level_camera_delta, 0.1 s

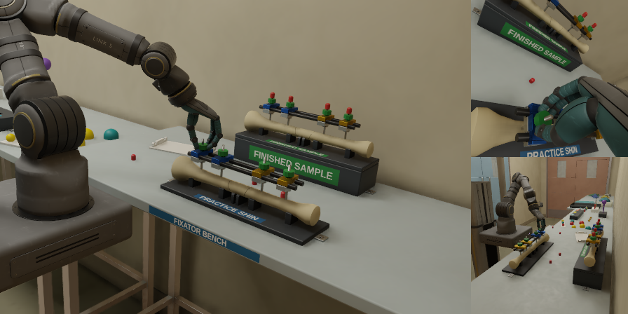R -54 305 1021, 0 100 0, 96 0 27, 14, tips 10 25 104, 21 51 105, 6 53 105. Base. Camera 423, 2 31 95, 100 -7 0

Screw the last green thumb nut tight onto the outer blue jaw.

R500500500500562500486t506517494i497491497m499491496 B500500500
